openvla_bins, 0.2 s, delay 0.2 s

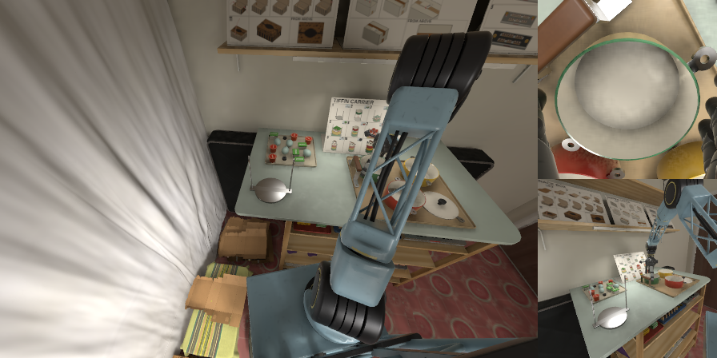R 537 -82 920, 1 67 75, 73 -51 45, 152, tips 0 -98 172, 30 96 175, 0 96 175, -30 96 175. Base. Camera 696, 0 -67 -74

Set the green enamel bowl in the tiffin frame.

128 128 128 128 128 128 255 128 128 128 128 128 128 128 128 128 128 128 128 128 128 128
